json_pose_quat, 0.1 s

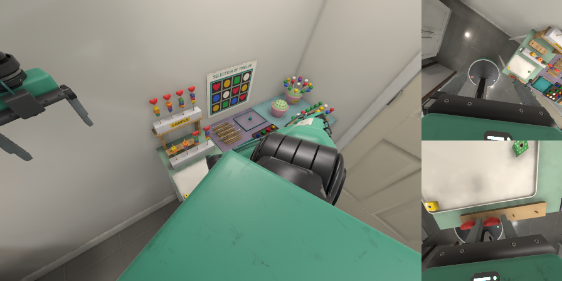R 278 -347 38, 1 0 -100, -36 -93 0, 43. L 498 -58 526, 0 0 -100, 0 -100 0, 110. Camera 101 -65 774, 39 -53 -75, -80 -59 0
{"right": {"position": [0.278, -0.347, 0.038], "rotation": [0.001, 0.983, -0.181, 0.003], "gripper": 0.043}, "left": {"position": [0.498, -0.058, 0.526], "rotation": [0.001, -1.000, 0.000, 0.001], "gripper": 0.110}}

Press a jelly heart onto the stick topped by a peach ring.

{"right": {"position": [0.278, -0.347, 0.036], "rotation": [0.001, 0.983, -0.181, 0.004]}}
